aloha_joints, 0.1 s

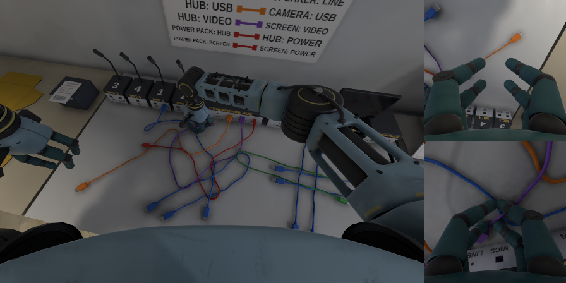R joints 75 -3 -95 57 80 -79 0, 500 56 16, 0 0 -100, 48 88 0, 0, tips 19 -4 132, 19 8 133, -19 5 131, -19 -19 131. L joints 108 107 -97 139 -86 100 123, 290 368 190, 1 0 -100, 0 100 0, 27, tips 18 22 131, 19 -21 131, -19 -22 131, -19 22 131. Torso joints 665. Base. Head 0 60. Camera 120 2 568, 50 0 -87, 0 -100 0
[1.885, 1.870, -1.694, 2.434, -1.498, 1.745, 2.149, 0.24, 0.018, 0.022, 0.131, 0.019, -0.021, 0.131, -0.019, -0.022, 0.131, -0.019, 0.022, 0.131, 1.317, -0.052, -1.659, 0.998, 1.391, -1.371, 0.006, 0.00, 0.019, -0.004, 0.132, 0.019, 0.008, 0.133, -0.019, 0.005, 0.131, -0.019, -0.019, 0.131, 0.665, 0.000, 0.000, 0.000, -0.001, 1.049]

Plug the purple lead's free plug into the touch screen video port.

[1.885, 1.870, -1.694, 2.433, -1.499, 1.746, 2.148, 0.24, 0.018, 0.022, 0.131, 0.019, -0.021, 0.131, -0.019, -0.022, 0.131, -0.019, 0.022, 0.131, 1.311, -0.014, -1.669, 1.142, 1.369, -1.381, 0.122, 0.00, 0.019, -0.002, 0.131, 0.019, 0.003, 0.131, -0.019, 0.004, 0.130, -0.019, -0.016, 0.130, 0.665, 0.000, 0.000, 0.000, -0.001, 1.047]
